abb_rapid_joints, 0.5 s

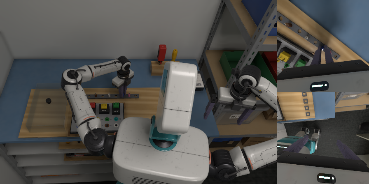R joints 153 57 -98 119 -36 112 -110, 240 -240 1213, 0 0 -100, 0 -100 0, 128. L joints 100 40 -110 86 99 -77 -78, 522 236 896, 0 0 -100, 85 -53 0, 15. Torso joints 358. Base. Camera -352 70 2030, 62 5 -78, 16 -98 7
T_ROB_R: MoveAbsJ [153.3,57.5,-97.7,118.6,-36.1,111.8,-110.1], vmax, fine, tool0;
T_ROB_R: g_MoveTo 128.0;
T_ROB_L: MoveAbsJ [100.2,39.7,-110.3,86.1,98.8,-77.1,-77.9], vmax, fine, tool0;
T_ROB_L: g_MoveTo 14.7;
Set_torso [357.5];
Set_base [0.0,0.0,0.0];

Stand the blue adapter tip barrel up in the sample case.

T_ROB_L: MoveAbsJ [101.6,40.2,-109.4,86.6,99.6,-78.9,-77.9], vmax, fine, tool0;
T_ROB_L: g_MoveTo 0.3;
Set_base [-0.1,0.0,0.0];
